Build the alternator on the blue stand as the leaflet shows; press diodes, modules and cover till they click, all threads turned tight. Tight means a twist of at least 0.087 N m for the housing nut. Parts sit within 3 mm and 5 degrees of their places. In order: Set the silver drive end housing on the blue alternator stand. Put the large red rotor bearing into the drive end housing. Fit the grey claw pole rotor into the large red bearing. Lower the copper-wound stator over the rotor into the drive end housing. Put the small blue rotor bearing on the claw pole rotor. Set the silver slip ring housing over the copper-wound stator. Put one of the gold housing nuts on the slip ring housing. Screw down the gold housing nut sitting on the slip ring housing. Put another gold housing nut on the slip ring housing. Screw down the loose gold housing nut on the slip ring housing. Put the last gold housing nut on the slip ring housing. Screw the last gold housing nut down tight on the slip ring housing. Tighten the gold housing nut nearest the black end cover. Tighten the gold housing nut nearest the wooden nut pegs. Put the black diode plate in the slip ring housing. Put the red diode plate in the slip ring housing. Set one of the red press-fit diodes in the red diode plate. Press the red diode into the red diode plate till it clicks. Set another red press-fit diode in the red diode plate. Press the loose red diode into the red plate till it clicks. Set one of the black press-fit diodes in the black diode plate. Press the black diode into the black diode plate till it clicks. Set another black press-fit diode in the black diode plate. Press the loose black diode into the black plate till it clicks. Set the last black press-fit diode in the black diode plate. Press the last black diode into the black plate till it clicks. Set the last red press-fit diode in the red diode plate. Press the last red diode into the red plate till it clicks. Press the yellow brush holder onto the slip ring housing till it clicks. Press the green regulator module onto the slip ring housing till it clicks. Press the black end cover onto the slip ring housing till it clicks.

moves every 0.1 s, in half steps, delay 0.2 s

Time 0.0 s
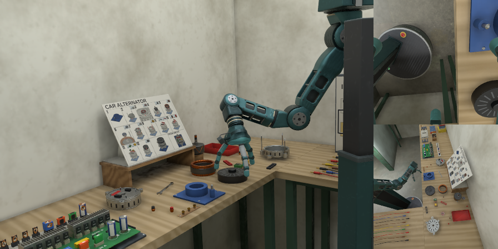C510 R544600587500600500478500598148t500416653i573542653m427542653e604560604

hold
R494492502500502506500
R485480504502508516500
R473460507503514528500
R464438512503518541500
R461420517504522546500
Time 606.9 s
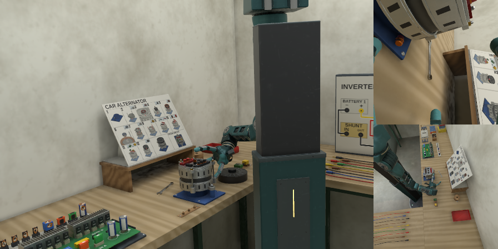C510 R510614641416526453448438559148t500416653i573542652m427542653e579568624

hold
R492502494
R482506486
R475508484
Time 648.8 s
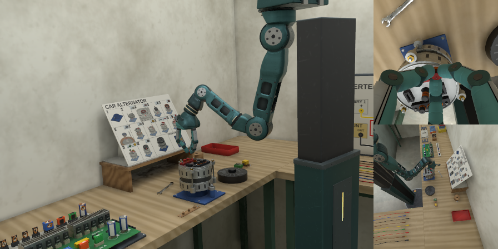C510 R499591620500600500600500501007t500489652i510506652m489507652e569567597

Rt500509495i487494492m514491491
Ri487494492m514491491
Ri487494492
R500502500i487494493m514491492
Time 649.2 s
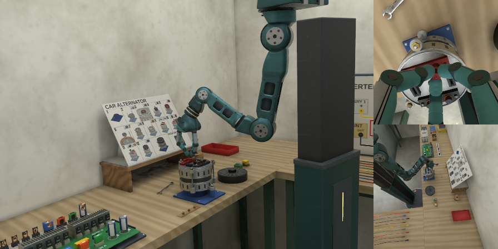C510 R499592617500600500600500500007t500489652i510506652m489506652e570567596

R499508498i487494493m514491492
R499512498499502498500
Ri487494493m514491492
R499502502500500500500i487494493m514491492
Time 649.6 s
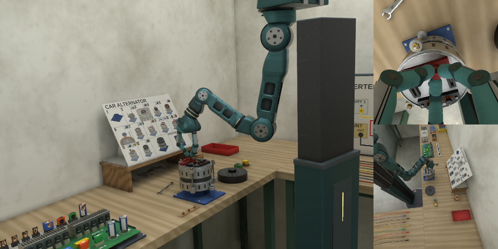C510 R499593617501600500600499499007t500489652i510506652m489506652e571567596

Ri487494493m514491492
R500500500i487494493
Ri487494492m514491491
R502504499i487494492m514491491
R502508499i487494492m514491491
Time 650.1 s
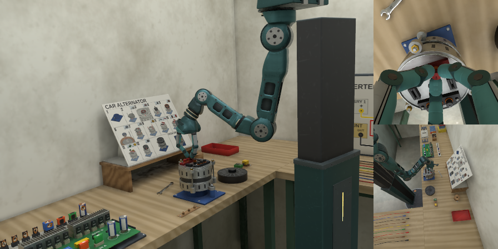C510 R499594617501600500600499499007t500489652i510506652m489506652e571567596

R502508499i487494493
hold
R500504500
hold
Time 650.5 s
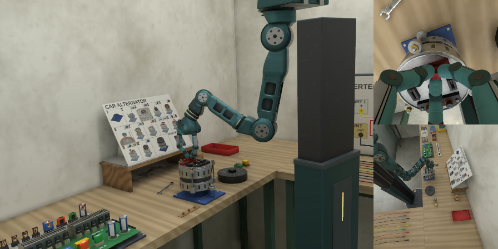C510 R499595617500600500600500499007t500489652i510506652m489506652e571567595

Rt500507497i490495495m510493494
R500502500t500502499i496498498m504498498
R500500500t500499500i501500500m499500500
Rt500499500i501501500
Rt500498500i502501500m499501500
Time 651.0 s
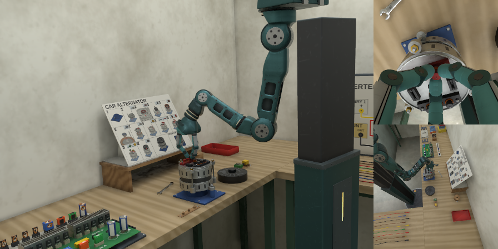C510 R499594617500600500600500499009t500488652i511506652m488507652e571567595

Rt500498500i502501500m498501500
R500500500t500497500i502501500
R500490500t500498500
R500478500
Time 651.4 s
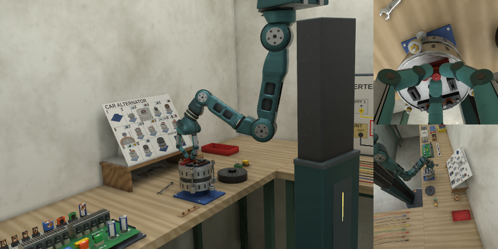C510 R499595617501600500600499499014t500486652i513508652m486508652e571567595

R500472500t500499500
R500472500t500499500
Rt500498500i501500500
R500494500
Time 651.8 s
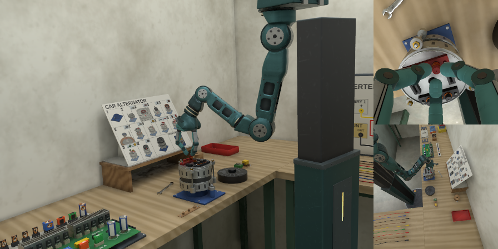C510 R499589617500600500600500499016t500484652i514508652m486508652e569567596

Rm499500500
hold
Rt500502500i498499500m502499500
R500502500t500504500i496498500m504498500
R501504502t500504500
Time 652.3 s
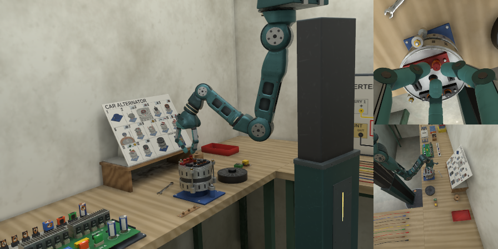C510 R499589617500600500600500499017t500483652i514508652m485508652e568567597

Rt500504500i496498500m504497500
R500502500t500504500i496498500m505497500
R500504500t500504500i496498500
Rt500504500i496498500m505497500
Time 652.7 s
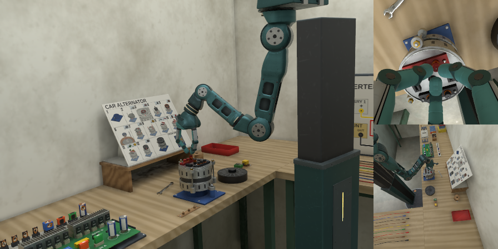C510 R499589617501600500600499499007t500488652i510506652m490506653e568567597

R500502500t500504500i496498500m505497500
R500502500t500504500i496498500
Rt500502499i498499499m503498498
Rt500505498i494496497m507496496
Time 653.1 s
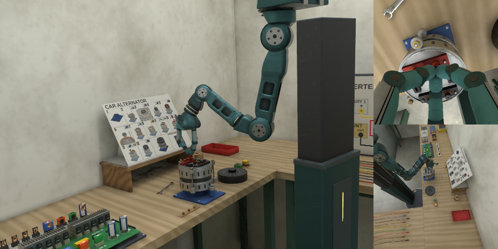C510 R499590617501600500600499499000t500491653i508504653m493504654e569567596

hold
Rm507496496
hold
R502504499
R502506499
R502506499
R500506500
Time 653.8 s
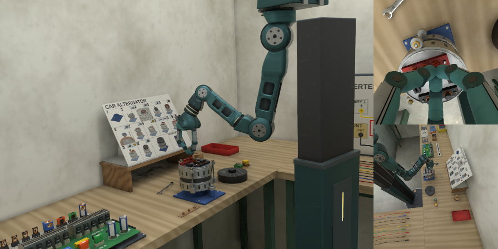C510 R500590617501600500600499499000t500492653i507504653m494504653e569567596

R500508500
R500506500
R498506501t500511494i486492491m515491490
Rt500525483i469482473m532481472
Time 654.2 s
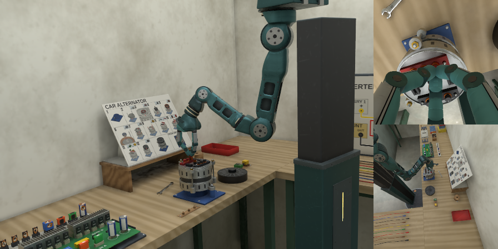C510 R500592617500600500600500499000t500492653i507504653m494504653e570567596

Rt500536470i458476452m543475450
Rt500536469i457475448m545474446
hold
hold
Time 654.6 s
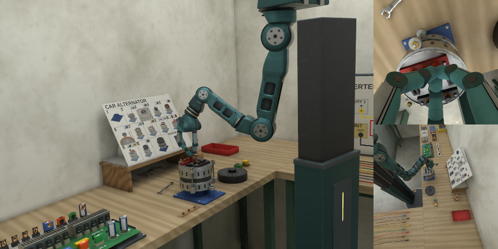C510 R500592617501600500600499499000t500494652i507504653m494504653e570567596

R494504502
R494506502
R494508502
hold
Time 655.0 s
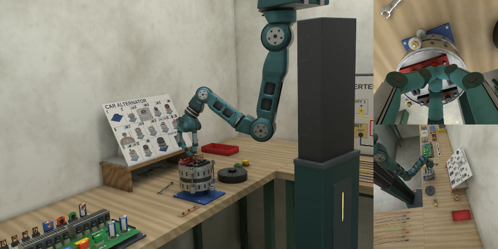C510 R500592617501600500600499499000t500494651i507504653m494504653e570567596

hold
R493510504
hold
R491510505
R489512505
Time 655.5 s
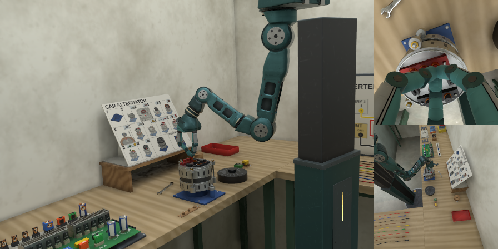C510 R500592617501600500600499499000t500494651i507504653m494504653e570567596

hold
hold
hold
R489514505
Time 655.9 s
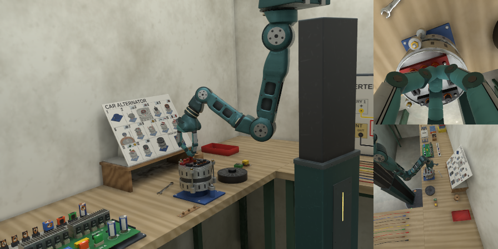C510 R500592617501600500600499499000t500494651i507504653m494504653e569567596

R489516505
R489518505
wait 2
R489518505
R487520506
R488522508
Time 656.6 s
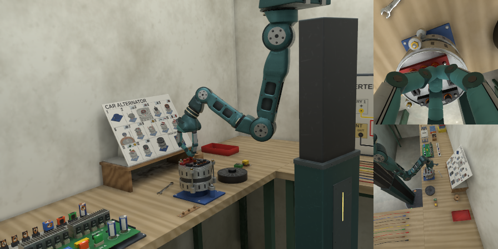C510 R500592617501600500600499499000t500494651i507504653m494504653e569567596

R486522508
hold
hold
R486524508
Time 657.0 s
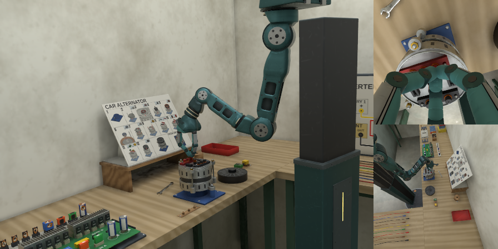C510 R500593617501600499600499499000t500494651i507504653m494504653e569567596

R486528508
R488530508
R486530508t500534471
hold
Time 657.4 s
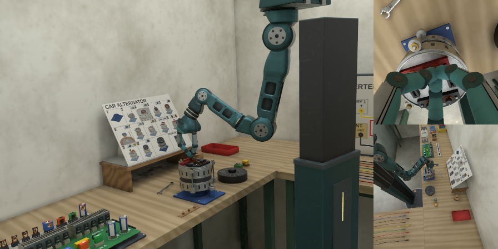C510 R500593617501600499600499499000t500496650i506504653m494504653e569567596

hold
hold
R485524506
R489520505t500533471m544475447
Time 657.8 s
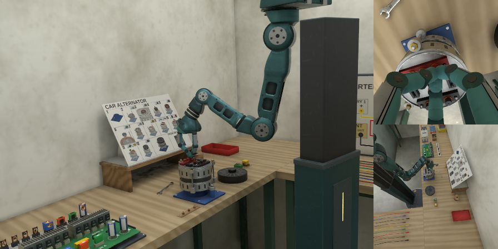C510 R500593617501600499600499499000t500496650i506504653m494504653e569567596

R491514505t500529476i461478458m540477456
R493510504t500524481i466481466m535480465
R495506504t500518486i472484475m529483474
R497502503t500512491i479488484m522487483
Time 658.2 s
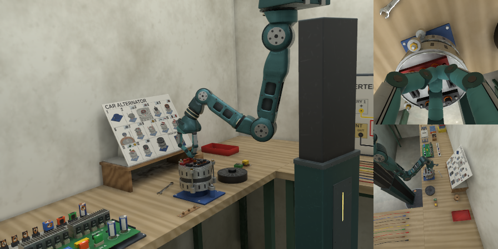C510 R500593617501600499600499499000t500495651i506504653m494503653e570567596

R497500503t500506495i487493491m514492490
Rt500500499i496498497m506497497
Rt500499499i498499498m503498498
hold
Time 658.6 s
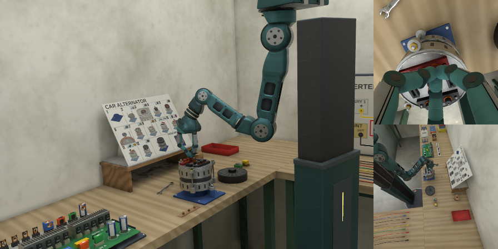C510 R500593617501600500600499499000t500493650i506504652m494504653e570567596

R498502501i498499499
Rt500498500i501501499m500500498
Rt500492501i507504501m494504500
Rt500489501i510506501m489506500
Rt500491501
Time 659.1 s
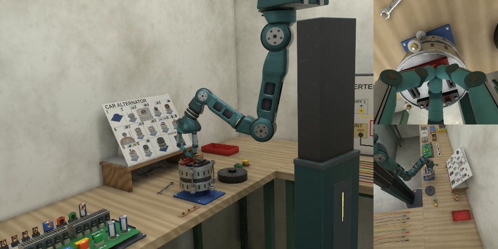C510 R499593617501600500600499499004t500489650i509505652m492505652e571567596

Rt500496501m494503501
Ri502501500
Ri499500500
R500498500t500501501m501499500
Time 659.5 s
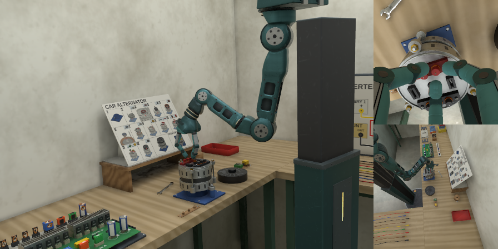C510 R499593617501600500600499499023t500481652i517510653m483510653e571567596

R500488500
R500480500t500501500
R500476500
R500478500
R502488499t500501500i499499499m501499499
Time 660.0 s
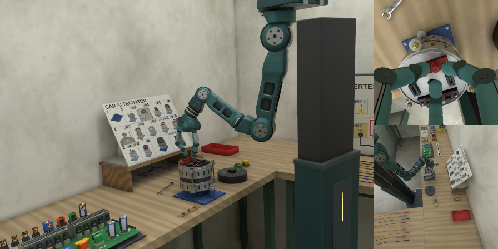C510 R499591617500600500600500499021t500482652i516509653m484509653e569567596

hold
R500500500
hold
R502502501t500497500i503502500m497502500
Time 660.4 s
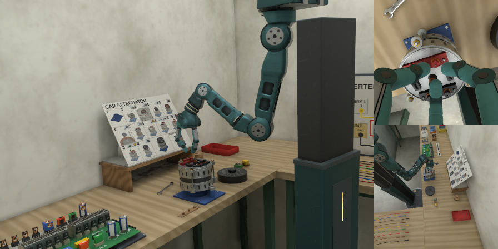C510 R500588617500600500600500499018t500483652i515509652m485509652e568567597

R512506515500498500500t500491500i508504500m492504500
R528510534500496500500t500486500i512507500m488507500
R549518557500492500500
R564524576500490500500
R570528583500490500500
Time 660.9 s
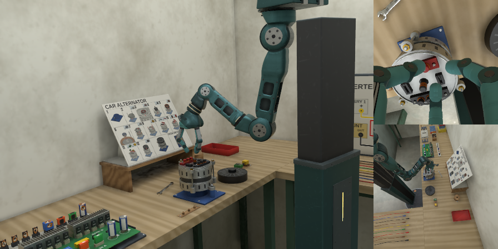C510 R505590624501600500600499502041t500471652i524514652m475514652e572567597

R571528584500488500500
R571528586500488500500
R571528584500490500500
R571526584502490499500
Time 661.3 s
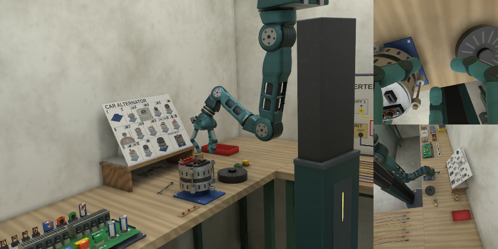C510 R521596643500600499599500511047t500468652i527516652m473516652e576568600

R571526586502488499500
R573528586501488498500
R573528586501490498500
R571526586500490500500
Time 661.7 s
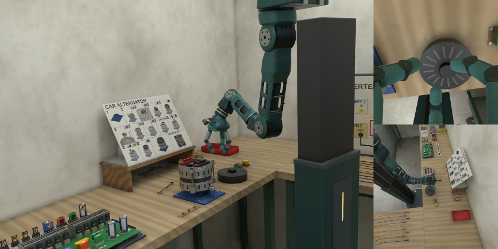C510 R536602662500600499598500519047t500468652i527516652m473516652e577566607

R571526584500488500500
R571526584501488498500
R571526584501490498500
R568526581502490499500
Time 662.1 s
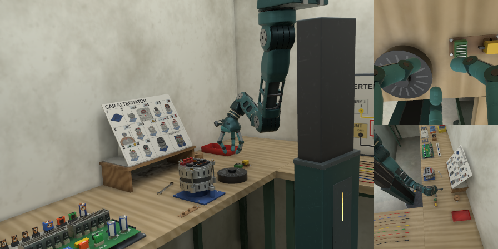C510 R552608680500600499596501527047t500468652i527516652m473516652e579562621

R561524573502490499500
R546518554502492499500
R530510535
R515504517
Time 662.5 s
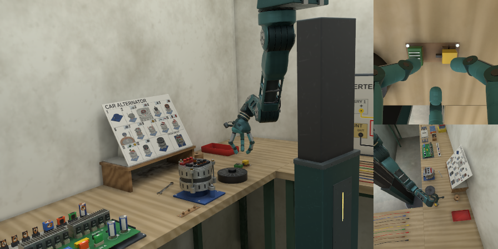C510 R565613696500600500594501534047t500468652i527516652m473516652e583555636

hold
hold
hold
R500500500500498500500
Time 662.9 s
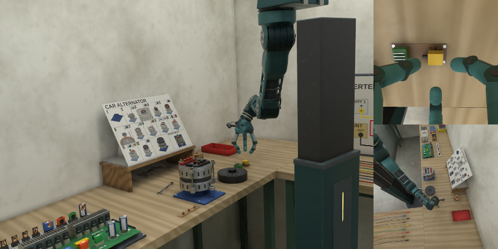C510 R567614698500600500594500534047t500468652i527516652m473516652e584554638

R500510500
R498524501500500500500
R498536501500502500500
R500540500
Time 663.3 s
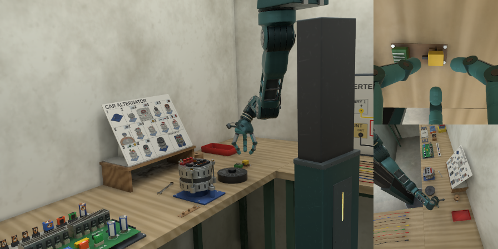C510 R567617698500600500594500535047t500468652i527516652m473516652e584554638

R500538500500502500500
R499530498
R499524498
R500522500
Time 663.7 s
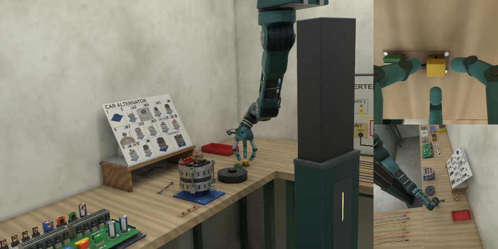C510 R567624698500600500594500533047t500468652i527516652m473516652e584553639

R500516500
R500508500
hold
hold
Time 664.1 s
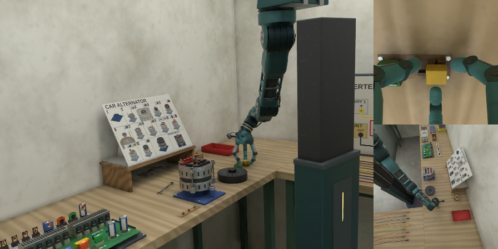C510 R567628698500600500594500534047t500468652i527516652m473516652e584552640

hold
Rt500504500i496498500m504498500
hold
Rt500504500m504498500
Rt500504500i496498500m504498500
Rt500504500i496498500m504498500
Rt500504500i496498500m504498500
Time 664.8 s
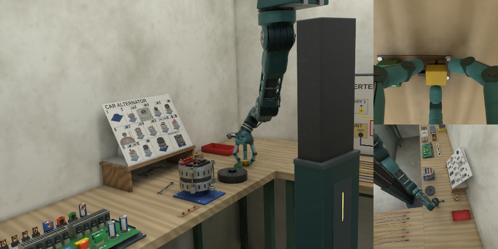C510 R567628698500600500594500533038t500473652i524514652m476514652e584552640

Rt500504500i496498500m504498500
Rt500499500i501500500m504498500
Rt500499500m504498500
Rm504498500
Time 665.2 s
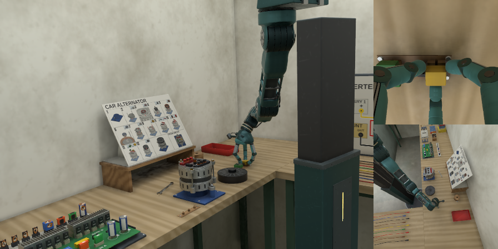C510 R567628698500600500594500533031t500476653i521512653m481511652e584552640

Rt500506498i493496497m506497497
Rt500515494i482489491m516491491
Rt500519492i477487488m520488487
Rt500520491i475486486m522487486
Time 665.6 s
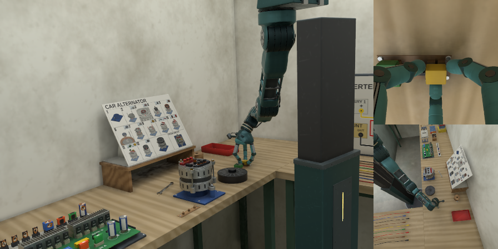C510 R567628698500600500594500533028t500476652i521512652m484509652e584552640

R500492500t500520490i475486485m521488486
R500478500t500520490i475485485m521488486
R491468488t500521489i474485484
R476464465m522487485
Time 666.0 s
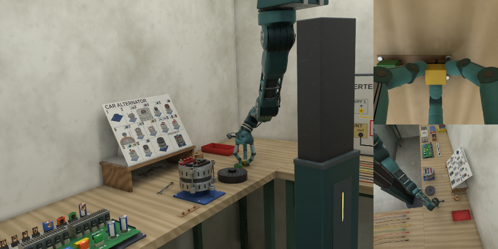C510 R567627698500600500594500533024t500478652i519511651m486508651e584553640

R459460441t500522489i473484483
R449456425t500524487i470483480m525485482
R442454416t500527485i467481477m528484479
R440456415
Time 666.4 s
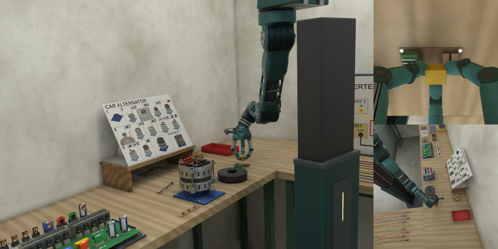C510 R560618689500600500594500534024t500478652i519511651m486508650e581560627

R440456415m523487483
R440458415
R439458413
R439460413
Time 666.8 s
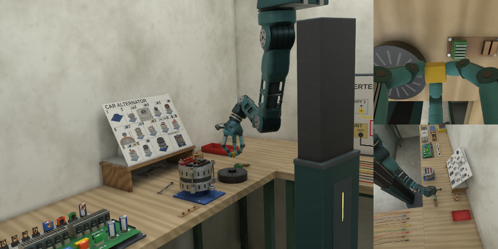C510 R547608670500600500594500533021t500477652i518511651m490506649e579566612

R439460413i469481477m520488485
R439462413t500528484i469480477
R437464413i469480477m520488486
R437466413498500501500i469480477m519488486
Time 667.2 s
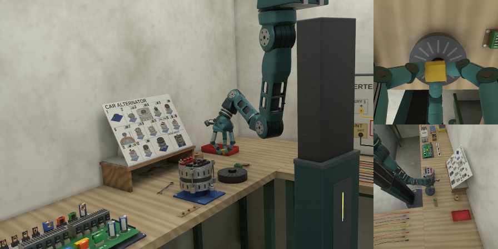C510 R534600651500600500594500534020t500477652i518511651m491505648e578567601

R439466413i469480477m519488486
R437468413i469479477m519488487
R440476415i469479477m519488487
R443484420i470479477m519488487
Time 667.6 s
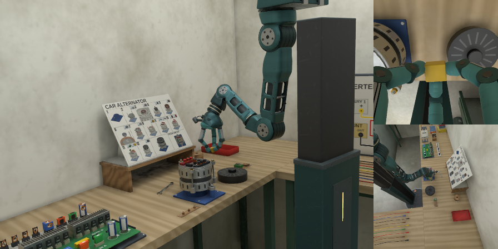C510 R521592632501600500594499534020t500477652i518511651m491505648e577568597

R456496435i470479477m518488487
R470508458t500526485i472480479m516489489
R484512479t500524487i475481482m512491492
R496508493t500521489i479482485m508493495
